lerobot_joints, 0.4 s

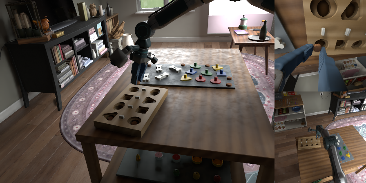R joints 0 56 64 7 45 17, 802 22 74, 26 9 -96, 35 92 18, 22. Torso joints 153. Base. Camera 483 920 529, 29 -83 -47, -96 -28 -8
{"j1.pos": 0.0, "j2.pos": 56.5, "j3.pos": 63.7, "j4.pos": 7.3, "j5.pos": 44.9, "j6.pos": 17.4, "grip.pos": 25, "t1.pos": 152.8, "forward.pos": 0.0, "left.pos": 0.0, "turn_left.pos": 0.0}

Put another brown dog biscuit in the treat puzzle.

{"j1.pos": -7.5, "j2.pos": 61.3, "j3.pos": 53.9, "j4.pos": 5.3, "j5.pos": 49.0, "j6.pos": 24.4, "grip.pos": 23, "t1.pos": 152.8, "forward.pos": 0.1, "left.pos": 0.1, "turn_left.pos": 0.0}
